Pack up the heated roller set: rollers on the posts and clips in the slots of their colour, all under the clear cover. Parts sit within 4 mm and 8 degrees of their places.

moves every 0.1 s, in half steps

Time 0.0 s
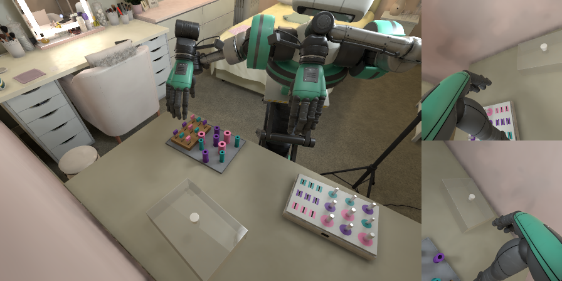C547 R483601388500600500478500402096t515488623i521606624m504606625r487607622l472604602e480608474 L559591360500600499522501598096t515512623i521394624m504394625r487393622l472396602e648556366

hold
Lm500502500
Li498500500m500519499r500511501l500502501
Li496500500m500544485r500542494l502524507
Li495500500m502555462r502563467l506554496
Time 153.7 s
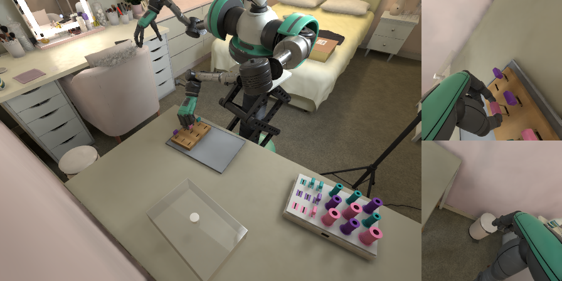C547 R424601522500600500422500437096t515488623i521606624m504606625r487607622l472604602e476608592 L476659427520597486557500582010t515472624i515437625m506456571r490460563l479461557e539583399

L508452493i502513496m500500497l501500498e513470488
L523450481m500500497r500500497l500500498e527466478
L541460461m500500497r500500497l500500498e546472466
L560478443e569478452
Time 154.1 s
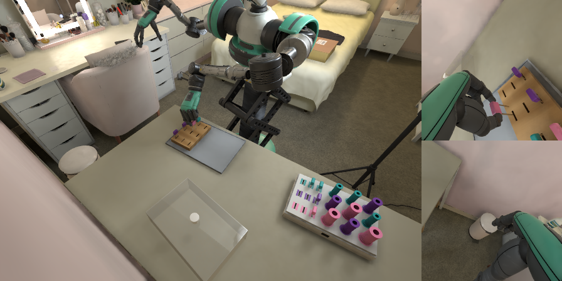C547 R424601522500600500422500437096t515488623i521606624m504606625r487607622l472604602e476608592 L480650423520597486557501582010t515472624i515437625m506456568r490460560l479461555e545577394

L575490430500498500500m500500497r500499498l500499498e585484450
L578494425501498502500e597488453
L576492425m500500497r500499498l500499498e605488459
L578496427e607492468
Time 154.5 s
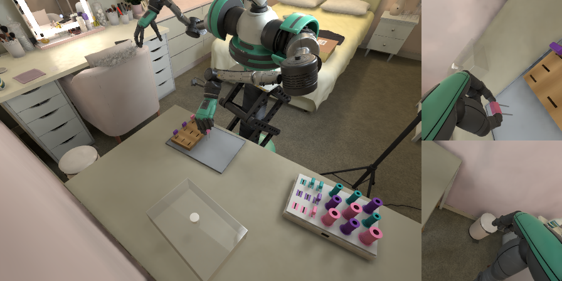C547 R425601522500600500422500437096t515488623i521606624m504606625r487607622l472604602e476608592 L497648407518597486556501583010t515472624i515437625m506456565r490459558l479460553e566574384

L578494427498498501500e614496475
L578494427m500499499r499499499l500499499e618500484
L577496427e618508496
L575494428501500502500e621506508
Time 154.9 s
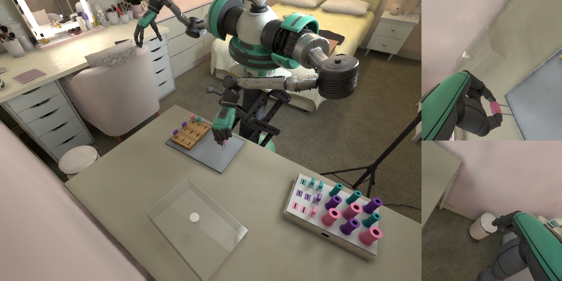C547 R424601522499600500422499437096t515488623i521606624m504606625r487607622l472604602e476608592 L515647388518597486555502583011t515472624i515437625m506455563r490458556l478458551e591574380

L578496427501498502500r500498500
L578498427
L576492425
L577494427498498501500
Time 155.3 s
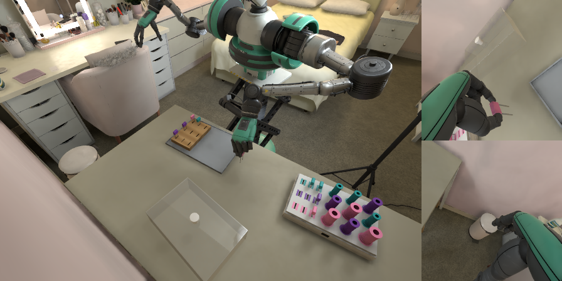C547 R424601522500600500422500437096t515488623i521606624m504606625r487607622l472604602e476608592 L530646374517598486555502584011t515472624i515437625m506455563r490457556l478458551e618579386

L577494427499498502500
L577494427
L578496425
L576496425499500502500
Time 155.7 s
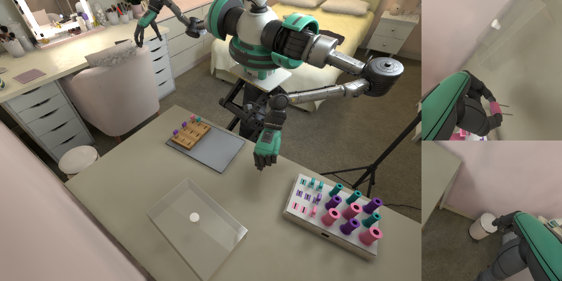C547 R425601522500600500422500437096t515488623i521606624m504606625r487607622l472604602e476608592 L549645356516598486554504584011t515472624i515437625m506455563r490457556l478458551e637585398

L577494427e549524554
L577494427499498502500e539522547
L576494425e528518538
L576496425
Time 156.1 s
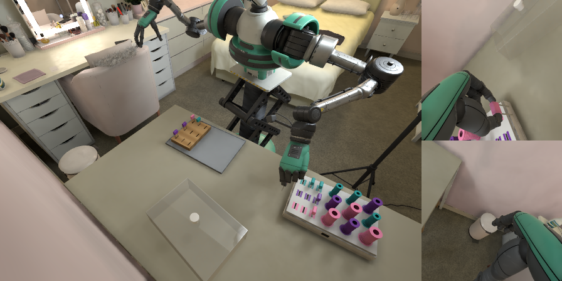C547 R425601522499600500422500437096t515488623i521606624m504606625r487607622l472604602e476608592 L566644339514598485553505584011t515472624i515437625m506455563r490457556l478458551e646589409

L573498428
L570502433501498502500
L556510448499498502500
L533526471e501506504
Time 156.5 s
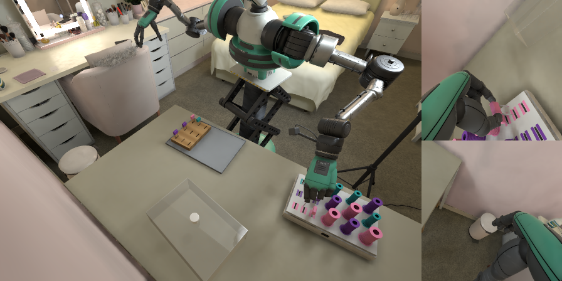C547 R425601522500600500422500437096t515488623i521606624m504606625r487607622l472604602e476608592 L578645327513598485553505585011t515472624i515437625m506455563r490457556l478458551e648589412

L513528488e498508499
L503516497
L500506500
hold
hold
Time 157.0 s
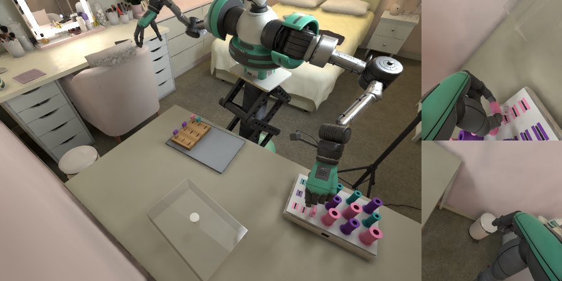C547 R424601522499600500422500437096t515488623i521606624m504606625r487607622l472604602e476608592 L580649326513598485553506585011t515472624i515437625m506455563r490457556l478458551e648590412

L496504501503498497500
L494508502507498496500
L496512501505498496500
L499512498
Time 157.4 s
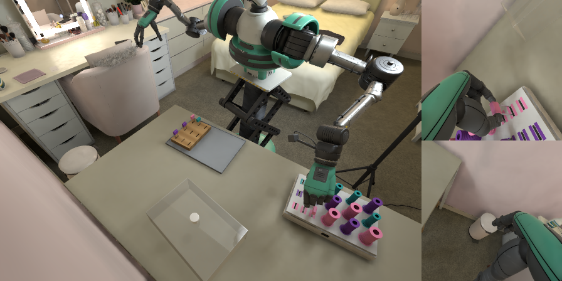C547 R425601522499600500422500437096t515488623i521606624m504606625r487607622l472604602e476608592 L579650326515598488552502585011t515472624i515437625m506455563r490457556l478458551e646589410

L503512497
L505512494
L503510495
L499508498
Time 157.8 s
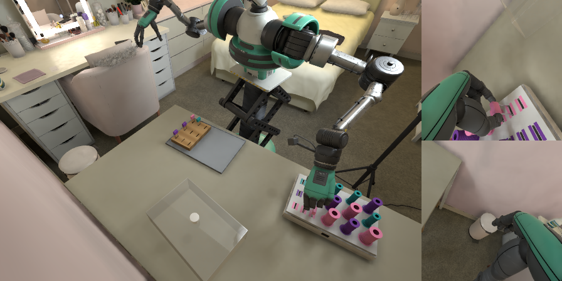C547 R425601522499600500422500437096t515488623i521606624m504606625r487607622l472604602e476608592 L580653325516598488552502586011t515472624i515437625m506455563r490457556l478458551e646589409

hold
hold
hold
L501510502
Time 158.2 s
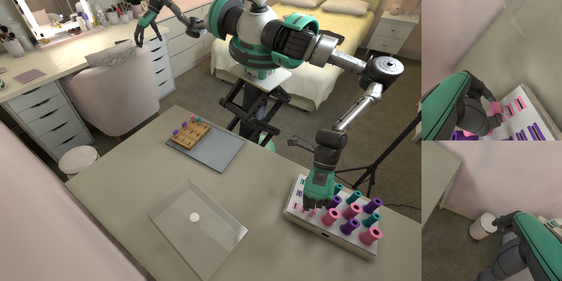C547 R425601522499600500422500437096t515488623i521606624m504606625r487607622l472604602e476608592 L580654325516598488552502586011t515472624i515437625m506455563r490457556l478458551e646589409

L501522502
L501526502
L500522500
L500512500
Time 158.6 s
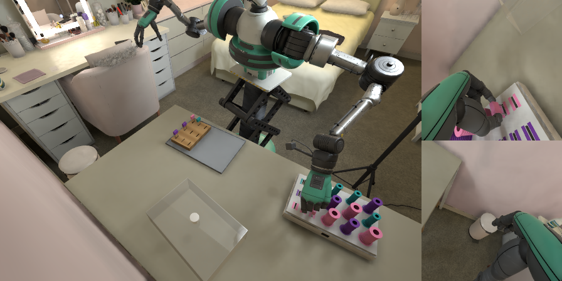C547 R425601522499600500422500437096t515488623i521606624m504606625r487607622l472604602e476608592 L580659325516598488552502586011t515472624i515437625m506455563r490457556l478458551e645589408

hold
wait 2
Lt501493498i501506498
L500500500t500499500i500500501
Lt500501500i500499500
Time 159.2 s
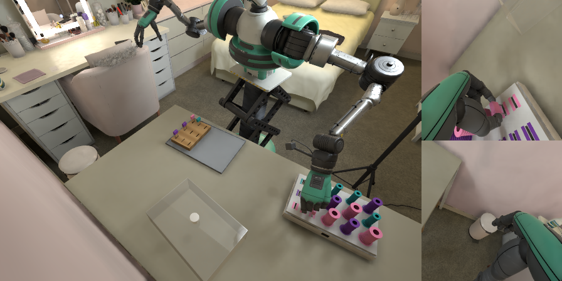C547 R425601522499600500422500437096t515488623i521606624m504606625r487607622l472604602e476608592 L580659325516598488552502586011t515472624i515436625m506455563r490457556l478458551e645588408

L500496500t500502500i500499500
L499478502t500502500i500498499
L495460506t500503500i500498500
L480458523t500505500i500494500m500502503r500502503l500501503e507506510
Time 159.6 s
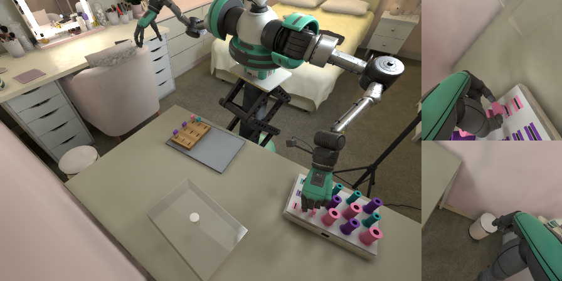C547 R425601522499600500422500437096t515488623i521606624m504606625r487607622l472604602e476608592 L579655326516598488552502586015t515474624i515434625m506455563r490457556l478458551e646588409

L459466543t500503500m500501506r500501503e501508504
L440480559499502498500r500502506l501502506e497504497
L429494571i500498500m500500506
L426500576m500500506r500500504l500500503
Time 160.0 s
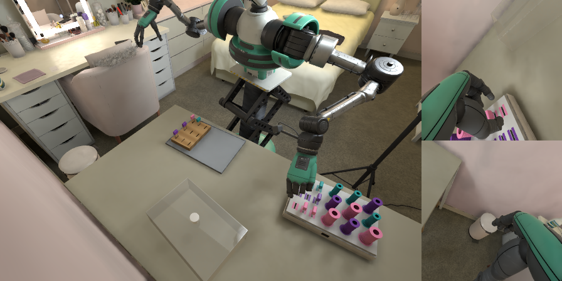C547 R425601522499600500422500437096t515488623i521606624m504606625r487607622l472604602e476608592 L567650338516598487552502585020t515478624i515429625m506456569r490459562l479461557e645589408

L427500578r500500502l500500502
L427500578501502498500r500500502l500500502
L428500575
L429500577r500500502
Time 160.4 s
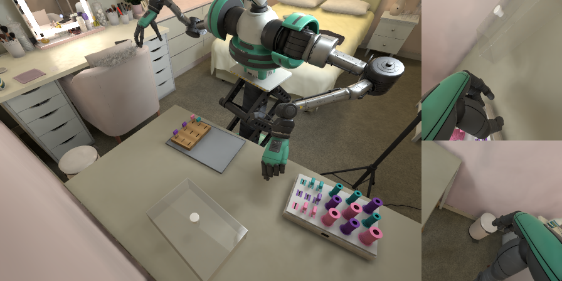C547 R425601522499600500422500437096t515488623i521606624m504606625r487607622l472604602e476608592 L552650355517598488553501585021t515478624i515428625m506456574r490459565l478461559e639586400

L430500579r500501501
L430500579500502500500r500501501
L431500579499502498500
L431498579
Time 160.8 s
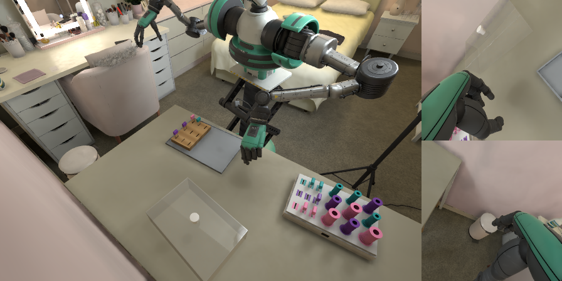C547 R425601522499600500422500437096t515488623i521606624m504606625r487607622l472604602e476608592 L536650372518598487554501584021t515478624i515428625m506456574r490460566l478461559e624581389

L432498581
L432500581499502498500e386476461
L433500582m500500501e378478469
L433498582e374488483
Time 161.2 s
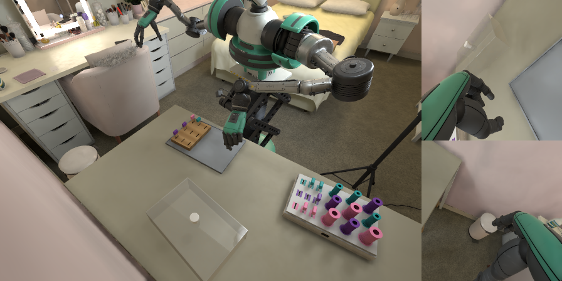C547 R425601522499600500422500437096t515488623i521606624m504606625r487607622l472604602e476608592 L521650390518597487555501584021t515478624i515428625m506456574r490460566l478461559e599576381

L435500582e377494494
L435498584500502500500e378496505
L438500585e376494518
L438500585499502498500e381494527
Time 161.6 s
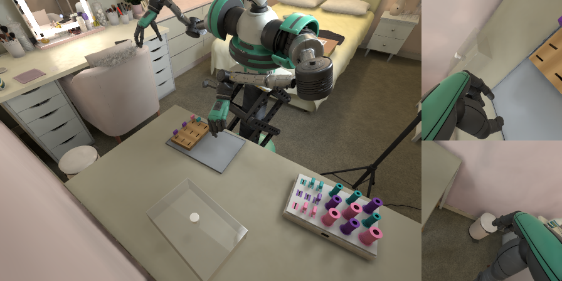C547 R425601522499600500422500437096t515488623i521606624m504606625r487607622l472604602e476608592 L507650409519597487555501584021t515478624i515428625m506456574r490460566l478461559e572575382

L435498584e386502538
L438500585e396512543
L440500587500502500500e404514549
L441502584e412516555
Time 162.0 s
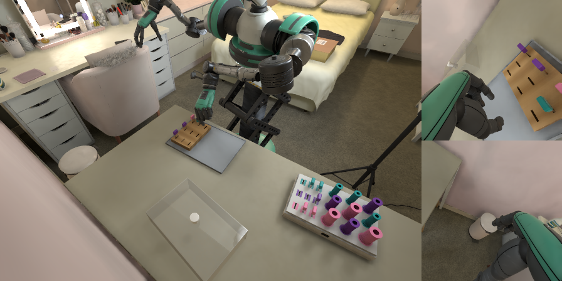C547 R425601522499600500422500437096t515488623i521606624m504606625r487607622l472604602e476608592 L494650427520597486556501583021t515478624i515428625m506456574r490460566l478461559e549577391

L444506577500502500500e425516556
L460518556
L480526531
L493520511
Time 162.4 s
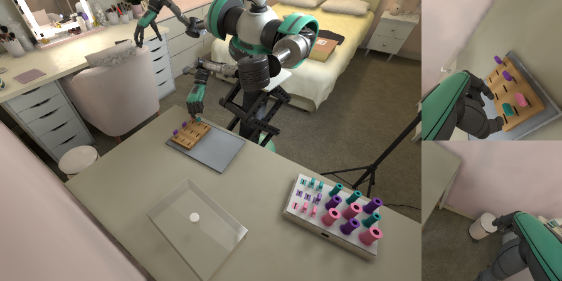C547 R424601522499600500422500437096t515488623i521606624m504606625r487607622l472604602e476608592 L485654440520597486556500583021t515478624i515428625m506456574r490460566l478461559e536581401

hold
hold
hold
L501512502
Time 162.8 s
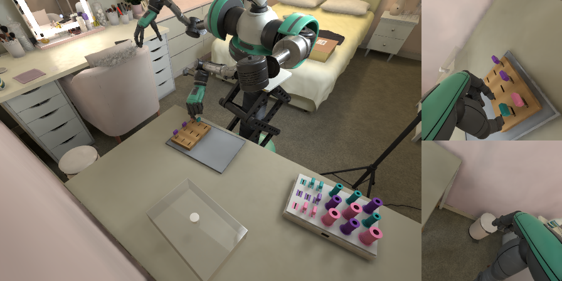C547 R425601522499600500422500437096t515488623i521606624m504606625r487607622l472604602e476608592 L485654440520597486556500583021t515478624i515428625m506456574r490460566l478461559e536582401

L501524502
L501528502
L500526500
L500516500500502500500
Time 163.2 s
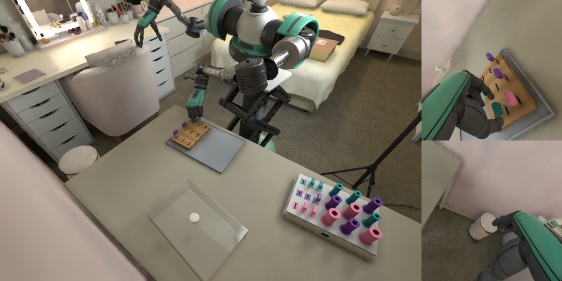C547 R424601522499600500422500437096t515488623i521606624m504606625r487607622l472604602e476608592 L485660440520597486556500583021t515478624i515428625m506456574r490460566l478461559e535585402

hold
hold
Lt500498500i500502500
Lt500496500i500505500
hold
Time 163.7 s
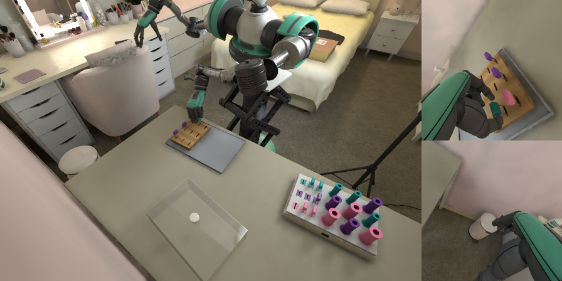C547 R424601522499600500422500437096t515488623i521606624m504606625r487607622l472604602e476608592 L485661441520597486557500582017t515475624i515431625m506456574r490460566l478461559e536585402

Lt500497500i500505500
Lt500497500i500505500
Lt500497500i500505500
Lt500497500i500505500
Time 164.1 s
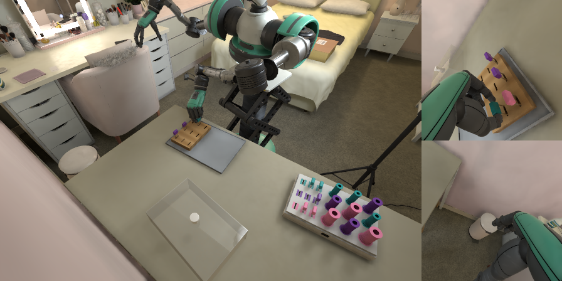C547 R425601522499600500422500437096t515488623i521606624m504606625r487607622l472604602e476608592 L485661441520597486557500582012t515473624i515435626m507456574r490460566l478461559e536585402

Lt500498500i500503499
Lt500493498i501508497m500500498r500500498l501500499
Lt501487497i502512496m500500497r500500497l501500497
L500496500t501486496i502512496
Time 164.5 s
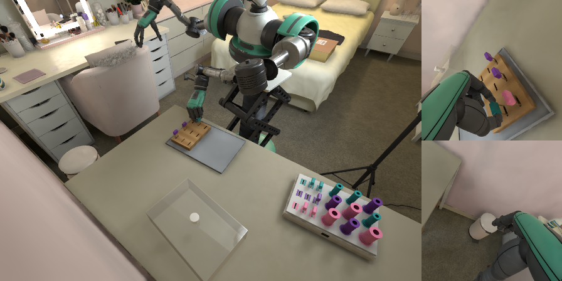C547 R424601522499600500422500437096t515488623i521606624m504606625r487607622l472604602e476608592 L485661441520597486557500582010t515472624i516437625m507456572r490460564l479461557e536585402

L500476500t501485496i502513496m500500497r500500497
L501456498m500500497r500500497l501500498e506474492
L508450483m500500497l501500498e518466482
L516454462m500500497r500500497l500500498e533468469
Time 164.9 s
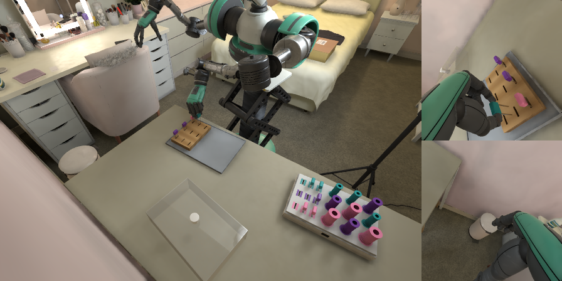C547 R424601522500600500422500437096t515488623i521606624m504606625r487607622l472604602e476608592 L486652438520597486557500582010t515472624i516437625m507456569r490460561l479461555e537581400

L528470433500498500500m500500497l500500498e557474452
L537486412e577480442
L540492403m500500497r500499498l500499498e586482445
L541494400500498500500e590486453
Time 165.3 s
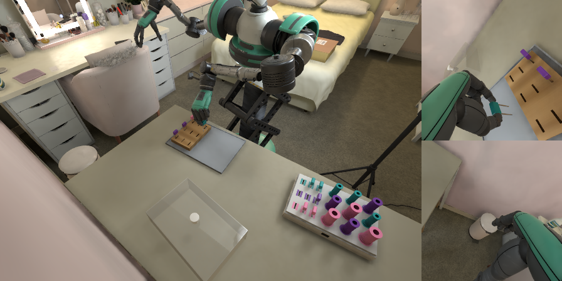C547 R424601522500600500422500437096t515488623i521606624m504606625r487607622l472604602e476608592 L492649422519597486556500583010t515472624i516437625m507456566r490460559l479460553e552576389

L544496402m500500497e598486457
L547496405t502486496m500499498r499499499l500499499e597490467
L552496408499500502500e603492474
L557494410499498502500e607496481
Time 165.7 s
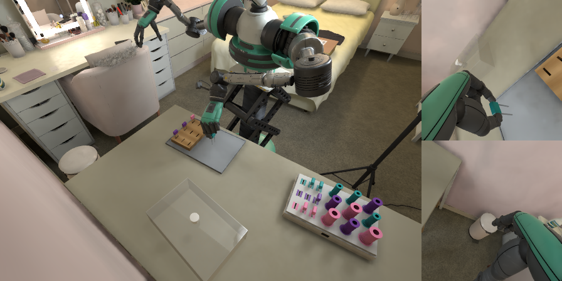C547 R424601522500600500422500437096t515488623i521606624m504606625r487607622l472604602e476608592 L504648398518597486556501583010t515472624i516437625m507455563r490459557l478459552e574573381

L562494415r500499499l500499499e613502487
L568494419e614502498
L574496424501498502500e619512509
L577494429e620516519
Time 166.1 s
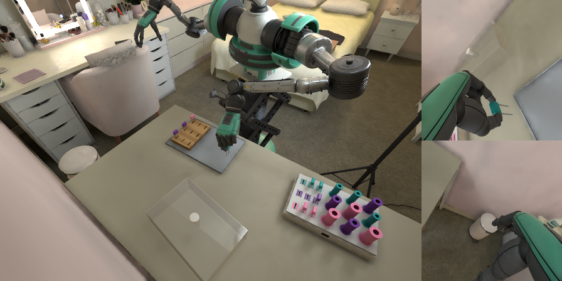C547 R424601522500600500422500437096t515488623i521606624m504606625r487607622l472604602e476608592 L519646380517598487555502584010t515472624i516437625m507455563r490458556l478458551e599575381

L583494434e619518529
L586496439
L590494444499498502500
L595494449
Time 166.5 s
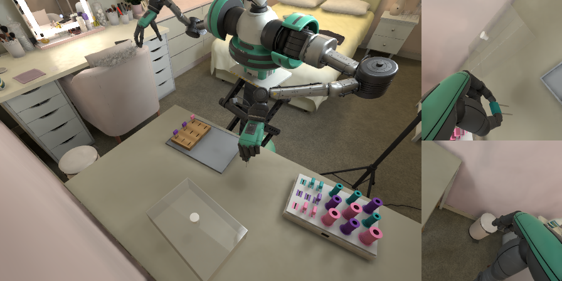C547 R424601522500600500422500437096t515488623i521606624m504606625r487607622l472604602e476608592 L535646369516598486554503584010t515472624i516437625m507455563r490458556l478458551e625581390

L598494457
L599494462
L601496468501498502500e583538597
L602496472e571532600
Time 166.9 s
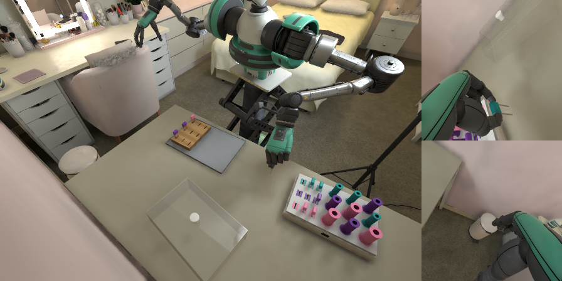C547 R425601522500600500422500437096t515488623i521606624m504606625r487607622l472604602e476608592 L560644359515598486553504585010t515472624i516437625m507455563r490458556l478458551e646589409

L603496476e559524599
L604496478e547514595
L600500479500498500500e536510587
L588506480501498502500
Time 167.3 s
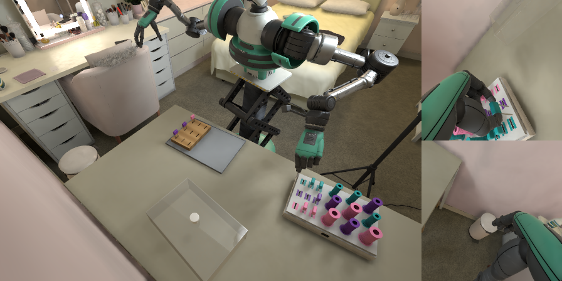C547 R425601522499600500422500437096t515488623i521606624m504606625r487607622l472604602e476608592 L582644354515598486552504585010t515472624i516437625m507455563r490458556l478458551e656592429

L559520487
L529530493
L510524497
L502512499
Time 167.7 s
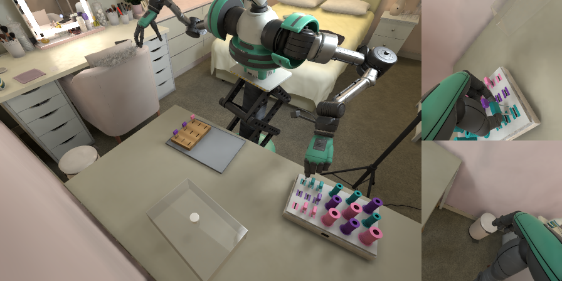C547 R425601522499600500422500437096t515488623i521606624m504606625r487607622l472604602e476608592 L588649353515598486552504585010t515472624i516437625m507455563r490458556l478458551e658592435

hold
hold
hold
hold
L497502503503500497500
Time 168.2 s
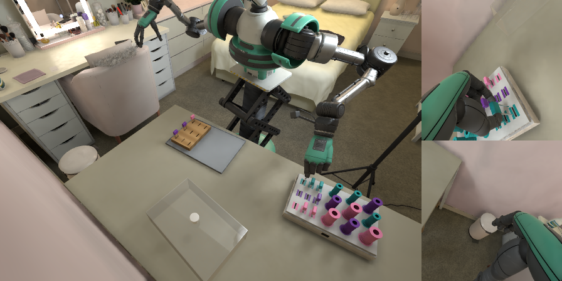C547 R425601522499600500422500437096t515488623i521606624m504606625r487607622l472604602e476608592 L588649353515598486552504585010t515472624i516437625m507455563r490458556l478458551e658592435

L495506506505500496500
L496510501
L499510498502500499500
L503510495
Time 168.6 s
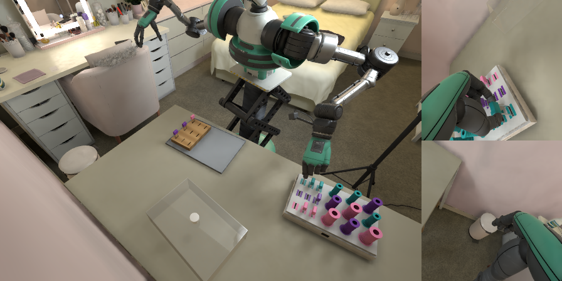C547 R425601522499600500422500437096t515488623i521606624m504606625r487607622l472604602e476608592 L587651353516598489552501585010t515472624i516437625m507455563r490458556l478458551e658591433

L505512494
L503512497e500506500
L502508499e501508502
L502504499
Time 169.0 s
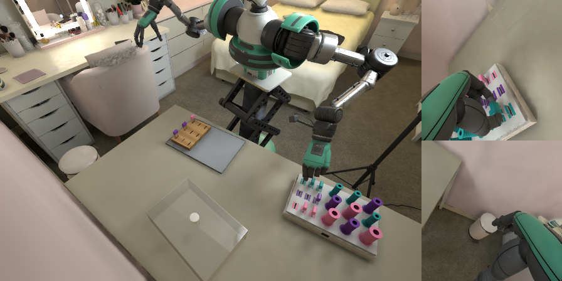C547 R425601522499600500422500437096t515488623i521606624m504606625r487607622l472604602e476608592 L588654353516598489552501585010t515472624i516437625m507455563r490458556l478458551e657592433

L500502500
hold
hold
L500510500
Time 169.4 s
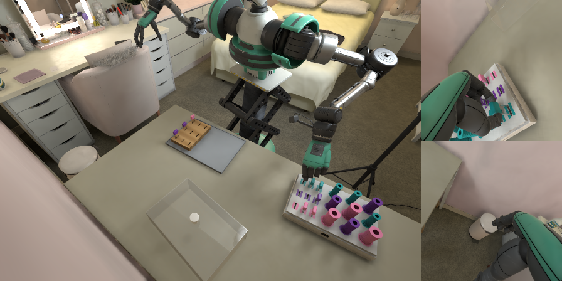C547 R425601522499600500422500437096t515488623i521606624m504606625r487607622l472604602e476608592 L588654352516598489552501585010t515472624i516437625m507455563r490458556l478458551e657592433

L499522502
L499526502
L500522500
hold
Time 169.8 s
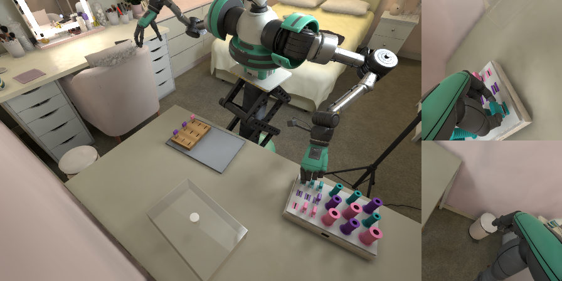C547 R425601522499600500422500437096t515488623i521606624m504606625r487607622l472604602e476608592 L588659353517598489552501585010t515472624i516437625m507455563r490458556l478458551e657592432

L500502500
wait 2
Lt500493498i501506498
L500500500t500500501i500501500
Lt500501500i500499500
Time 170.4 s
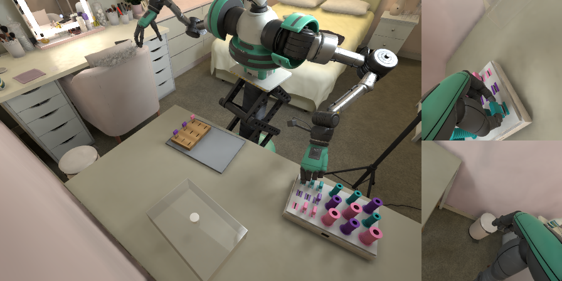C547 R425601522499600500422500437096t515488623i521606624m504606625r487607622l472604602e476608592 L588659353516598489552501585012t515473624i515436625m507455563r490458556l478458551e657592432

L500496500t500501500i500498500
L498476501t500502499i500498500
L490456503t500502500i500497500e501500502
L464456513t500505500i500495500m500501504r500500503l500502503e494506487
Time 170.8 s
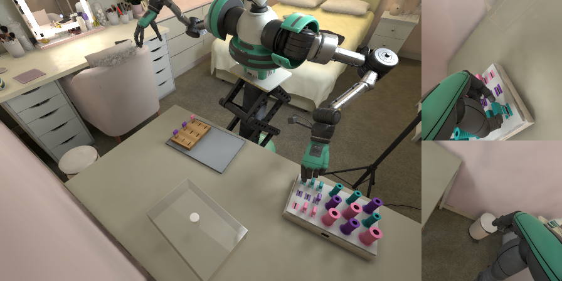C547 R425601522499600500422500437096t515488623i521606624m504606625r487607622l472604602e476608592 L587655353516598489552501585015t515474624i515434625m507455563r490458556l478458551e657592432

L435468521t500503500i500495500m500500506r500501504l500501503
L414484527499502498500m500500506r500503505l501502505
L401496531t500501500m499500506r500501506l501501503
L396500535i500499500m499501505e449488406
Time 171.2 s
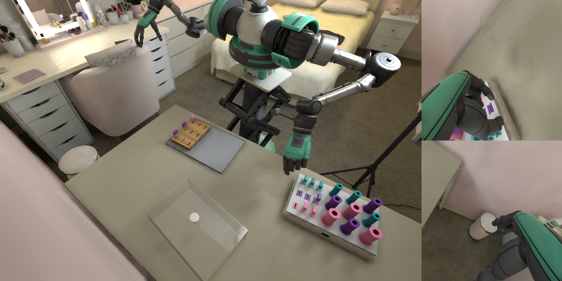C547 R425601522499600500422500437096t515488623i521606624m504606625r487607622l472604602e476608592 L570650359517598489553501585020t515478624i515429625m507455570r490460562l478460556e652591420

L394498536499500498500m500500502r500499503l500500502e436478398
L396498537m500500502r500500502e423464395
L397500539498502499500l500500502
L397502541r500500501l500500502
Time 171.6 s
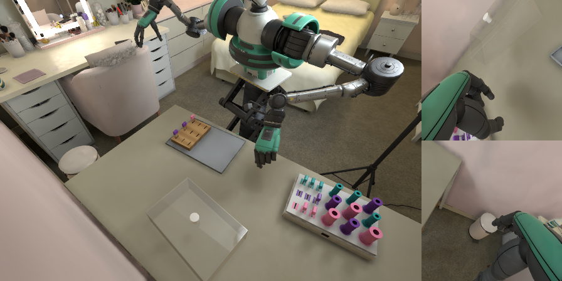C547 R425601522499600500422500437096t515488623i521606624m504606625r487607622l472604602e476608592 L547650367518598488554501584021t515478624i515428625m506456573r490460565l478460558e636585398

L396498543
L397498547
L400498548500502500500l501501501e373478450
L400498550e371486465
